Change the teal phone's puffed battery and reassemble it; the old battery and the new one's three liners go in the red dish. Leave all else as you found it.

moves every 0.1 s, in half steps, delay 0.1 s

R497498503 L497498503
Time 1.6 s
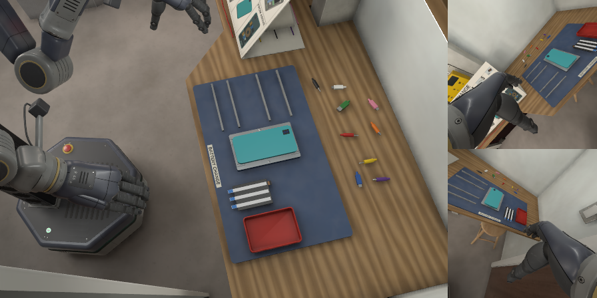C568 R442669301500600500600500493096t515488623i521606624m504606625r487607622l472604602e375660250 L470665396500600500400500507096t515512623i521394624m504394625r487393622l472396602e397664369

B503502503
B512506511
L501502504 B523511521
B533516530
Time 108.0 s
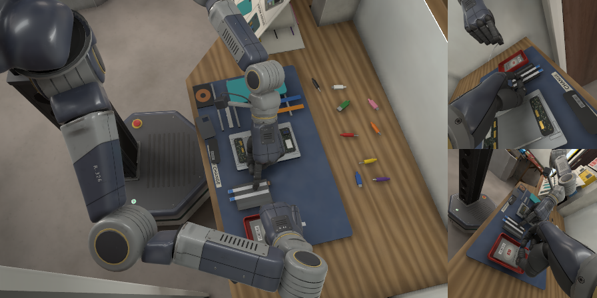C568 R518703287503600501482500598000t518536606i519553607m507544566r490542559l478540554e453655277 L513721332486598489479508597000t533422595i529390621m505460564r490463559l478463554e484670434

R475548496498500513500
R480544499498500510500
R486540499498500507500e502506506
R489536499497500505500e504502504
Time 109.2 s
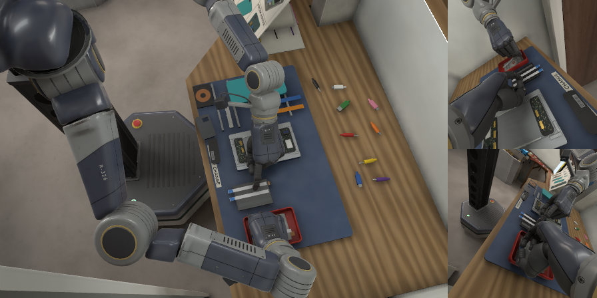C568 R512720286491600498482500598000t518536606i519553607m507544566r490542559l478540554e452660280 L513721332486598489479508597000t533422595i529390620m505460564r490463559l478463554e484669433

hold
Li498507503
hold
Li498508503
hold
Rt500502499i500498499
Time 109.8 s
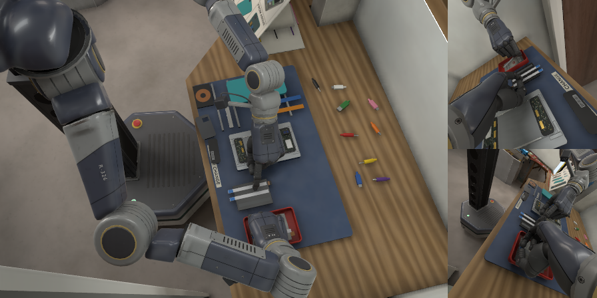C568 R512719286491600498482500598000t518536606i519553607m507544566r490542559l478540554e452660280 L513721332486598489479508597000t533422595i529390621m505460564r490463559l478463554e484669434

Rt500499500i500499500
Rt500498500i500502500
Rt500497500i500503500
Rt500496500i500505500
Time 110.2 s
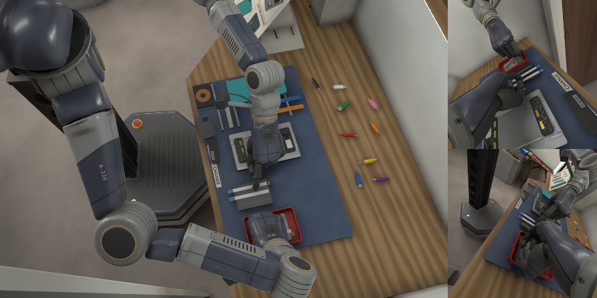C568 R512719286491600498482500598000t518535606i519554607m507544566r490542559l478540554e452660280 L513721332486598489479508597000t533422595i529390622m505460564r490463559l478463554e484669433

Rt500493501i499510500m500500502r500500502l500500502 Li498507502
Rt500496500i498510500m500500505r500499504l500499502
Rt500498500m500500506r500499505l501498503
Ri499502500r500499503l501499503
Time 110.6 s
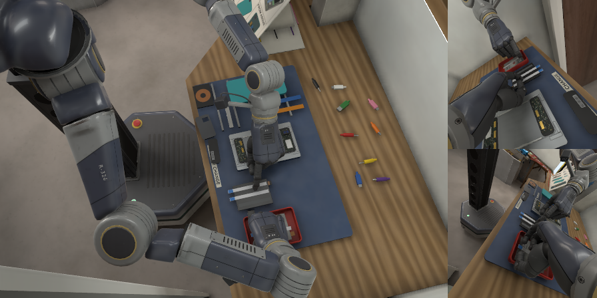C568 R512719285491600498482500598010t518529606i518565607m507543570r490541562l478540555e452660280 L513721332486598489479508597000t533422595i529390621m505460564r490463559l478463554e484669433

Ri500499500m500500503r500500502
R499494501r500500502
R501488501l500500502
R501480501
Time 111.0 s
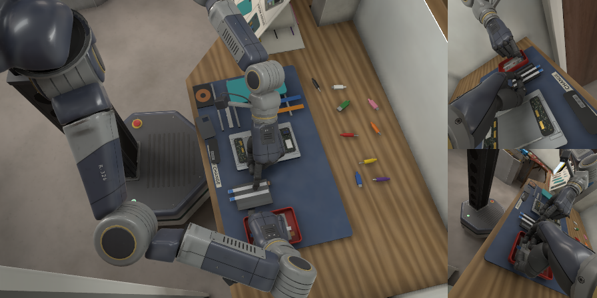C568 R512719285491600498482500598010t518529606i518565607m507543574r490540565l479539558e452659279 L513721332486598489479508597000t533422595i529390621m505460564r490463559l478463554e484669433

R503474503
R501478501
R500488503
R499496501
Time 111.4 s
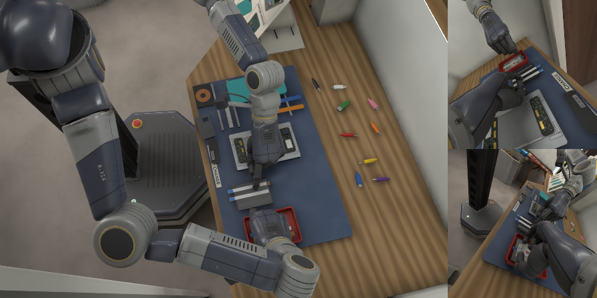C568 R512714286492600498482500598010t518529606i518565607m507543574r490540566l479539560e452658279 L513721332486598489479508597000t533422595i529390621m505460564r490463559l478463554e484669433

hold
Li497506503
hold
hold
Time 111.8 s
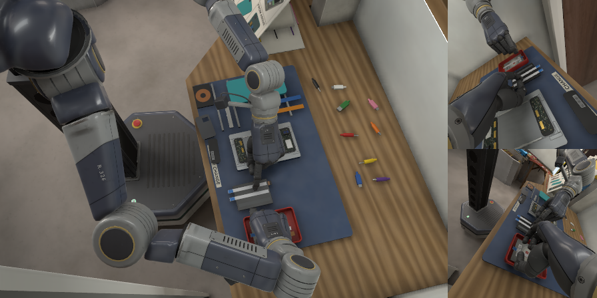C568 R512714286491600498482500598010t518529606i518565607m507543574r490540566l479539560e452658279 L513721332486598489479508597000t533422595i529390622m505460564r490463559l478463554e484669433

hold
R498480507500500497500t499503500i500497500 Li498507502
R498464515502500493500t500504499i501496499l500500499
R497472535505500482500t500503500i500498500l500501500
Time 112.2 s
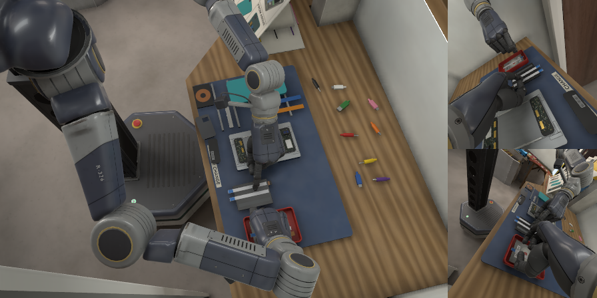C568 R512711287493600498482500598008t517531606i518563607m507543574r490540566l479539560e452658278 L513721332486598489479508597000t533422595i529390622m505460564r490463559l478463554e484669434

R493490555507500472500t501504498i501496498m500500499r500500499l500501499e446532505 Li498506502
R478506568506500471500t500500501i500500501m500500501r500500501l501500501
R462516574506500473500t500502499i500497499m500500499r500500499l501500500
R448524568505500485500t499498501i499501501m500500501r500500501 Li498506502
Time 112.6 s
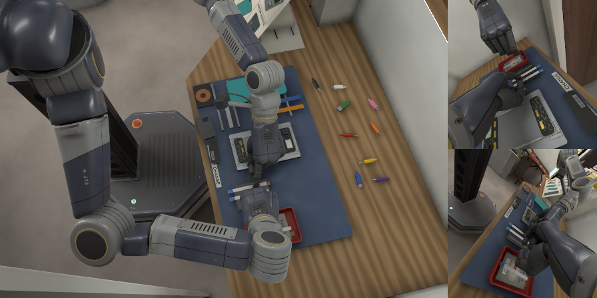C568 R510710299512599502482500598003t518534605i518561607m507543574r490540566l479539559e440665280 L513721332486598489479508597000t533422595i529390622m505460564r490463559l478463554e484669434

R442530552
R457532533500500500500t500498501e456526526
R476530518500500500500e476514516 Li498506502
R490520506
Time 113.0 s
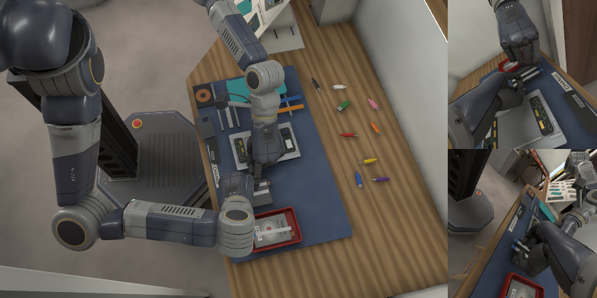C568 R500717309517598503482500598005t517532606i518561607m507543574r490540566l479539559e426675288 L513721332486598489479508597000t533422595i529390621m505460564r490463559l478463554e484669433

hold
R499500501 Li498507502
hold
R499500501
R499512501
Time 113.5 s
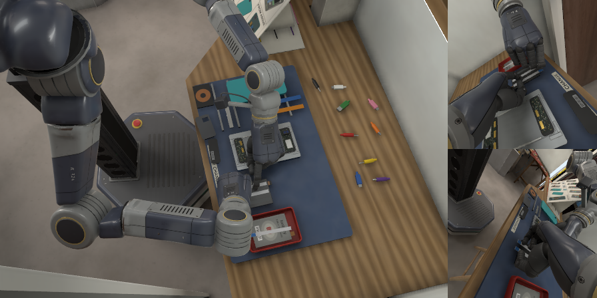C568 R499719309517598504482499598005t518532606i518561607m507543574r490540566l479539559e425676289 L513721332486598489479508597000t533422595i529390621m505460564r490463559l478463554e484669433

R499524501
R499522501
R499516501
hold
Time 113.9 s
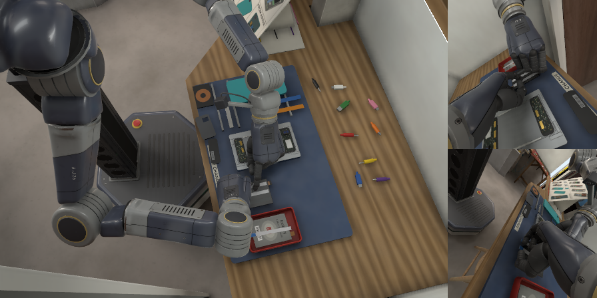C568 R499723309517598504482499598005t518532606i518561607m507543574r490540566l479539559e425677290 L513721332486598489479508597000t533422595i529390621m505460564r490463559l478463554e484669433

R499504501i500501501
hold
Ri500502502
Rt500504500i500498502
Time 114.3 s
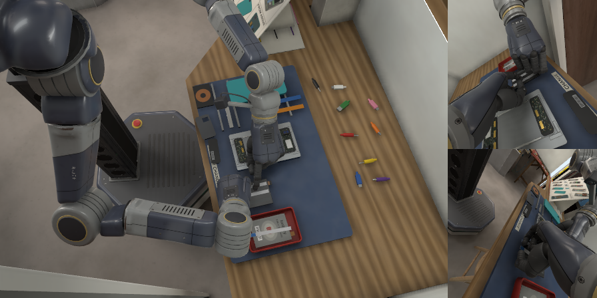C568 R499723309517598504482499598005t518532606i518561606m507543574r490540566l479539559e425677291 L513721332486598489479508597000t533422595i529390621m505460564r490463559l478463554e484669433

Rt500505500i500497501
Ri500496501
Ri500496501
Rt500497500i501496500
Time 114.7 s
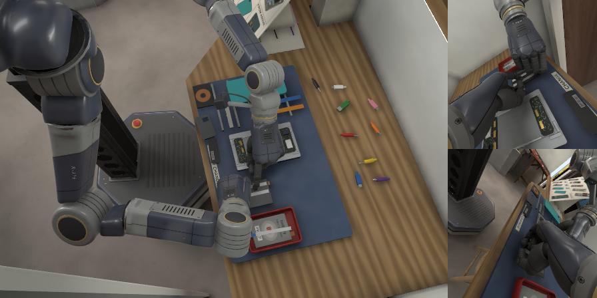C568 R499724309517598504482499598000t518537606i519557607m507543574r490540566l479539559e425677291 L513721332486598489479508597000t533422595i529390621m505460564r490463559l478463554e484669433

Rt500496500i501496500 Li499508503
Rt500500499i500498499r500500499
Rt500503498i500498498m500500498r500500498l500500499
Rt500505499i500498499m500500497r500500497l500500498 Li498508503
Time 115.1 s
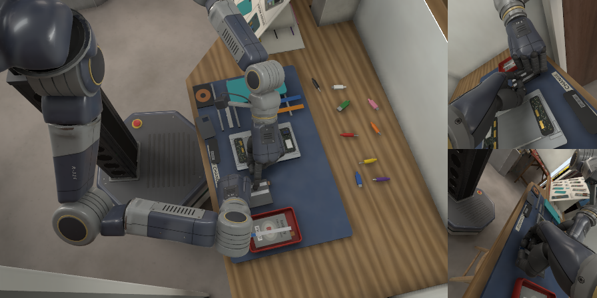C568 R499724310517599504482499598000t518535606i519554607m507543574r490540566l479539559e425677291 L513721332486598489479508597000t533422595i529390621m505460564r490463559l478463554e484669433

Rr500500497l500500498
Rm500500497l500500498
Ri501497499r500501498
hold
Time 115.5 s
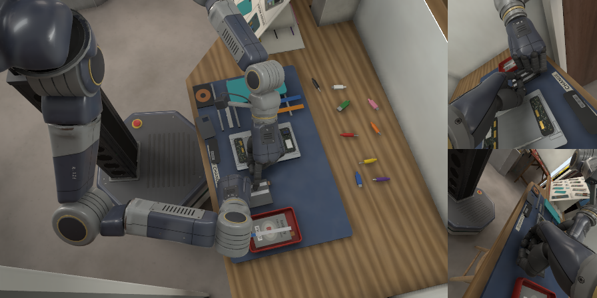C568 R499724309517598504482499598000t517537606i519555607m507543571r490540563l479539557e425677291 L513721332486598489479508597000t533422595i529390621m505460564r490463559l478463554e484669433

hold
R501492501
R504484499
R507476499t500503498i500496498
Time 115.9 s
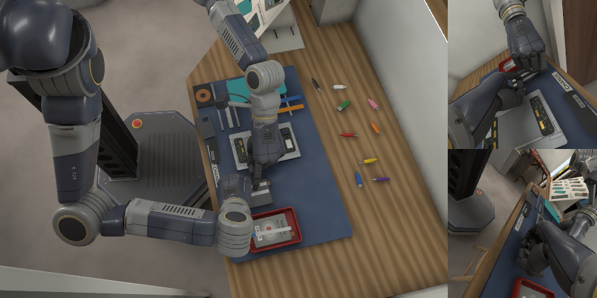C568 R500723309517598504482499598000t518537606i519554607m507543570r490541562l479539556e425677290 L513721332486598489479508597000t533422595i529390621m505460564r490463559l478463554e484669433

R507472499
R509466498m500500499l500501499
R509464498m500500498r500500499 Li498508502
R506458498r500500498l500501498e510482481
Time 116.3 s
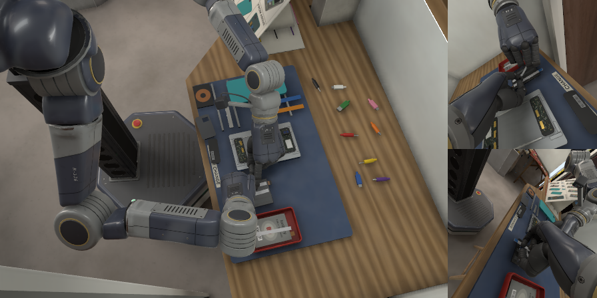C568 R502716309517598504482499598000t517537606i519554607m507543569r490541562l478540556e427675288 L513721332486598489479508597000t533422595i529390621m505460564r490463559l478463554e484669433

R502454493m500501498
R504450486r500501498
R508448479
R525452459 Li498508503
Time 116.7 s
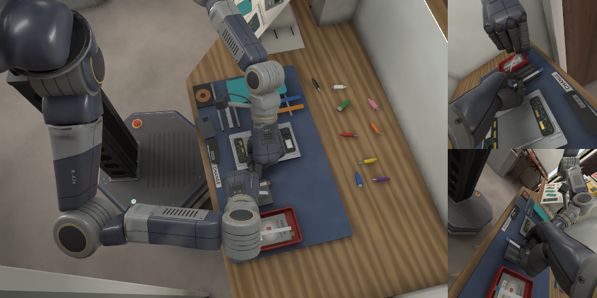C568 R503706306517598504482499598000t517537606i519554607m507544567r490542559l478541554e429671284 L513721332486598489479508597000t533422595i529390621m505460564r490463559l478463554e484670433

R546460440500500503500
R564472443498500510500e578440468
R572484455496500514500t501504499
R561490470497500511500
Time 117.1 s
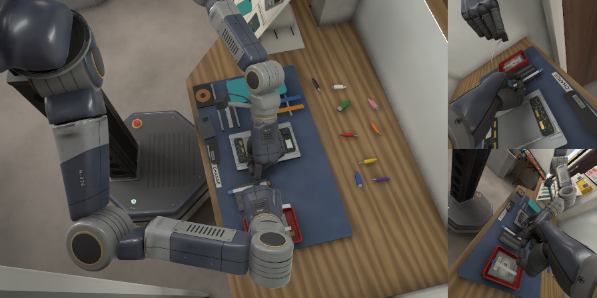C568 R514698294512599503482499598000t517537606i519554607m507544567r490542559l478541554e441661278 L513721332486598489479508597000t533422595i529390621m505460564r490463559l478463554e484669433

R542494481498500507500r500500501
R519496491497500503500m500499501r500499501l501500501
R504498499
hold
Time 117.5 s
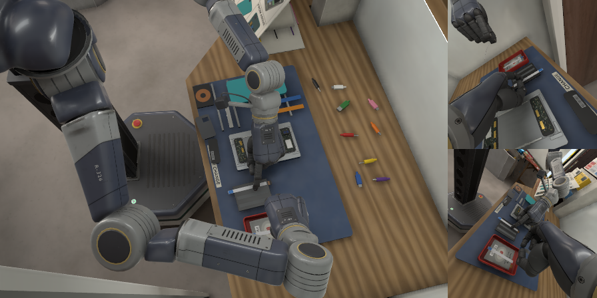C568 R522697290507600502482499598000t517537606i519554608m507544567r490541560l479541555e454654277 L513721332486598489479508597000t533422595i529390621m505460564r490463559l478463554e484669434

Rm500500499r500500499l500500499
hold
hold
R497500500
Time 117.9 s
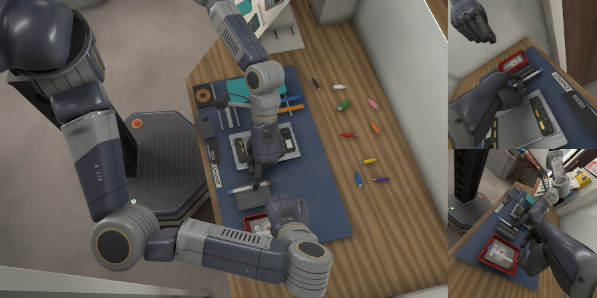C568 R522697290507600502482500598000t517537606i519554608m507544567r490541559l479541554e454654277 L513721332486598489479508597000t533422595i529390621m505460564r490463559l478463554e484669434

hold
hold
R499500501
hold
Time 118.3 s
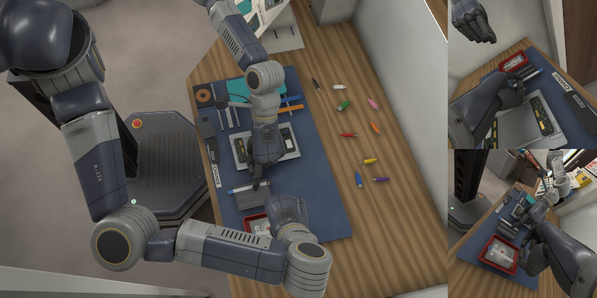C568 R522697290507600502482500598000t517537606i519554608m507544567r490541559l479541554e453654277 L513721332486598489479508597000t533422595i529390621m505460564r490463559l478463554e484669434

hold
R486512499500500503500
R475528496498500507500
R471540494498500510500
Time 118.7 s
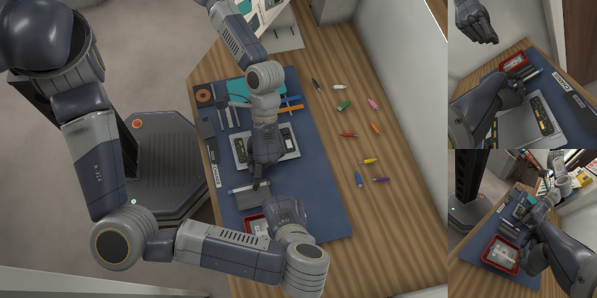C568 R520700290505600501482500598000t517537606i519554608m507544567r490541559l479541554e453655277 L513721332486598489479508597000t533422595i529390621m505460564r490463559l478463554e484669433

R472546496498498513500
R473546494497500511500e497508503 Li499508503
R476546497498500510500e497508503
R482542498500500508500
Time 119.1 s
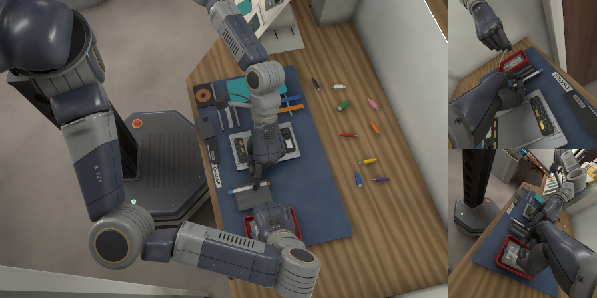C568 R514710288497600500482500598000t517537606i519554608m507544567r490541559l479541554e451658278 L513721332486598489479508597000t533422595i529390621m505460564r490463559l478463554e484669434

R489536499498500507500
R490532501497500505500
R491528502
R494516500499500501500 Li498508502
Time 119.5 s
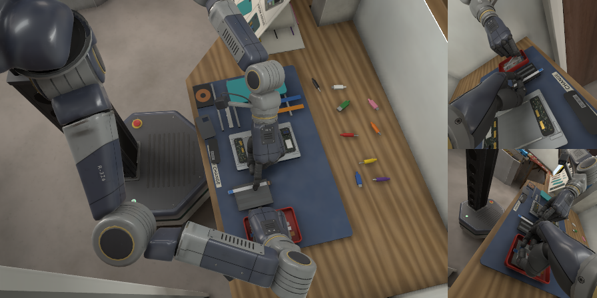C568 R512718288492600499482500598000t517537606i519554608m507544567r490541559l479541554e451660279 L513721332486598489479508597000t533422595i529390622m505460564r490463559l478463554e484670434

hold
hold
hold
hold
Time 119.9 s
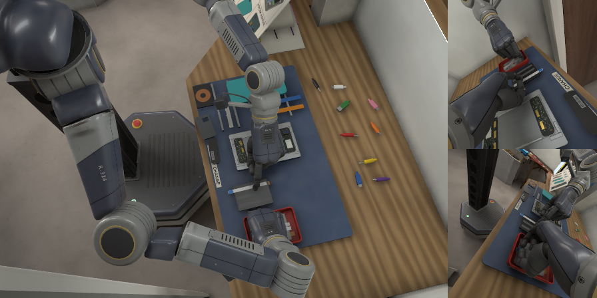C568 R511720287491600498482500598000t517537606i519554608m507544567r490541559l479541554e451661280 L513721332486598489479508597000t533422595i529390621m505460564r490463559l478463554e484670434

hold
R500496503
hold
hold
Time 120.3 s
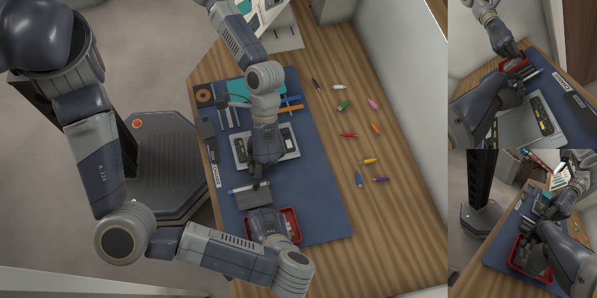C568 R511719288492600498482500598000t517537606i519554608m507544567r490541559l479541554e451661280 L513721332486598489479508597000t533422595i529390621m505460564r490463559l478463554e484670434

hold
Rt501502499i501498499
Rt500500499i500499500
Rt500498500i500502500 Li498507503
Rt500497500i499503500
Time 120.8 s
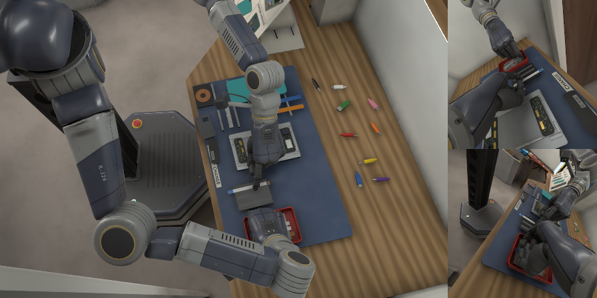C568 R511719288492600498482500598000t517537606i519554608m507544567r490541559l479541554e452661280 L513721332486598489479508597000t533422595i529390621m505460564r490463559l478463554e484670434

Rt500495501i499505500
Rt500493501i499509500m500500502r500500502l500500501
Rt500495501i499510500m500501503r500499504l500498503
Rt500498500i499508500m499500506r500499505
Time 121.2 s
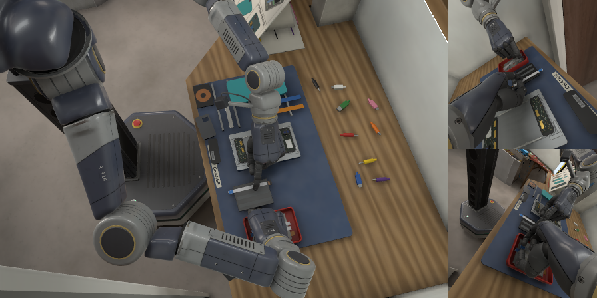C568 R511719288492600498482500598005t517532607i518560608m507544567r490541560l479541554e452661280 L513721332486598489479508597000t533422595i529390622m505460564r490463559l478463554e484670434

Ri499505500l501499503
Rm500500504
R499496501m500500502r500500502l500500502
R499488501i500499500
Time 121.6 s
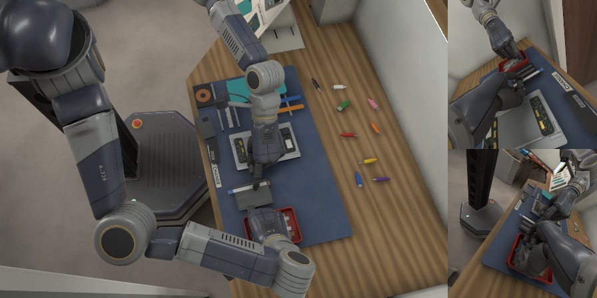C568 R511719288491600498482500598011t517530607i517568608m506544573r490540565l479539558e452661280 L513721332486598489479508597000t533422595i529390622m505460564r490463559l478463554e484670434

R501480501i500498500
R503474503i500497500l500500501
R503478503
R499488501i500498500
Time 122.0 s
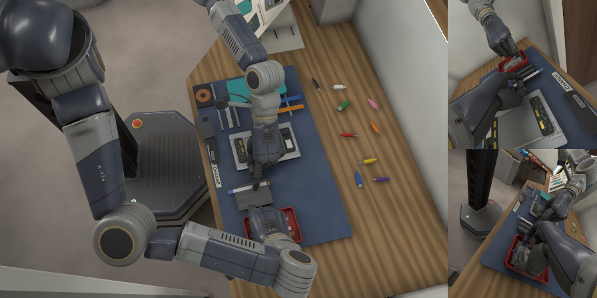C568 R512716288492600498482500598011t517529607i517567608m506544574r490540566l478539559e452660279 L513721332486598489479508597000t533422595i529390622m505460564r490463559l478463554e484670434

Ri500498500 Li498508502
R499500501
hold
hold
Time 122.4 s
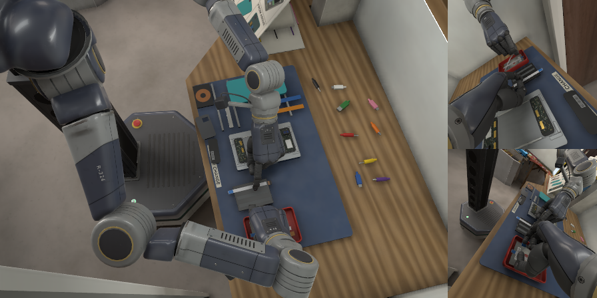C568 R512714288492600498482500598010t517530607i517565608m506544574r490540566l478539560e452659279 L513721332486598489479508597000t533422595i529390621m505460564r490463559l478463554e484670434

hold
R499502499497500500500t499494500i499505499
R500504494493500498500t499487501i498516499
R500504492490498498500t497483509i497528512
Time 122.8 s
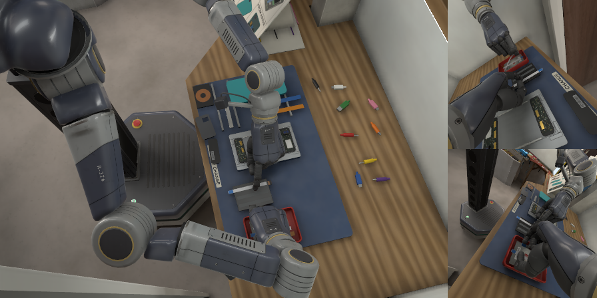C568 R512715287491600498482501598011t517528607i517566608m506544574r490540566l478539560e452659279 L513721332486598489479508597000t533422595i529390621m505460564r490463559l478463554e484670433

R501504489490498498500t499482515i498529516
R501506489490500498500t499487513i500511512
R502504490490500498500t500493507i501497504
R502502490492500500500i501491502e502490496
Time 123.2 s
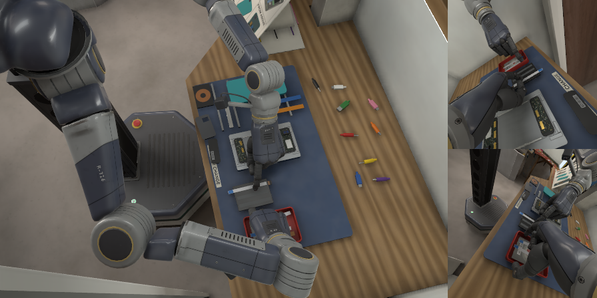C568 R513716285493599491481508598049t515507621i514598622m506544574r490540566l478539560e451659279 L513721332486598489479508597000t533422595i529390621m505460564r490463559l478463554e484670433

R502500487493500498500t500499501i500489502e503488495 Li498508503
R502494490496500498500i500495501
R500486494496500498500i500499500
R500482494i500501500
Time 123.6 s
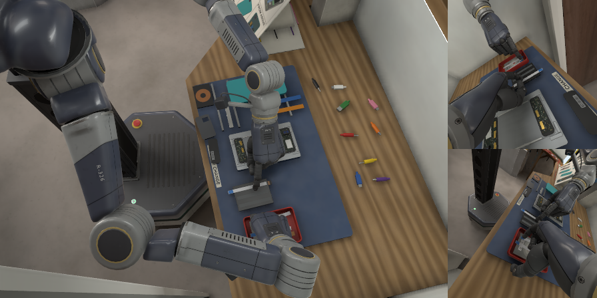C568 R513715282494599486481512597046t515505623i515588624m506544574r490540566l478539560e452657278 L513721332486598489479508597000t533422595i529390621m505460564r490463559l478463554e484669433

R500480494
R500482497
R500484500
R499480501
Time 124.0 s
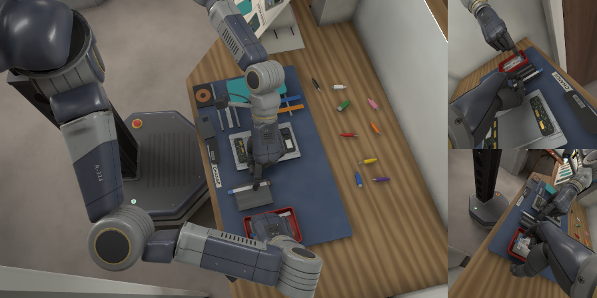C568 R514712281494599485481514597047t515504623i515589624m506544574r490540566l478539560e452655277 L513721332486598489479508597000t533422595i529390621m505460564r490463559l478463554e484669434

R499476501
R499484501
hold
hold
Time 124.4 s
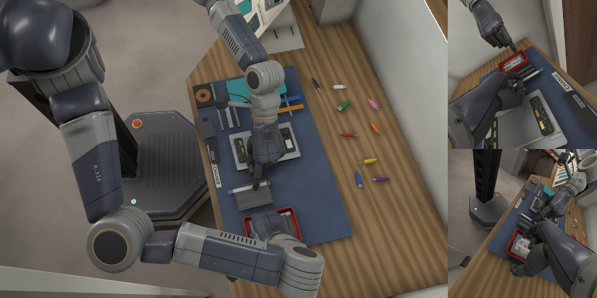C568 R514708281494599485481514597047t515504623i515589624m506544574r490540566l478539560e452654276 L513721332486598489479508597000t533422595i529390621m505460564r490463559l478463554e484669434

R497500511502498496500t500501498i500497495 L497508503
R492500521506498492500t501507492i501489483 L499504499
R488500529511500488500t501511484i501489484 L499500496
R485500537514500485500t501511486i501491490 L499498496
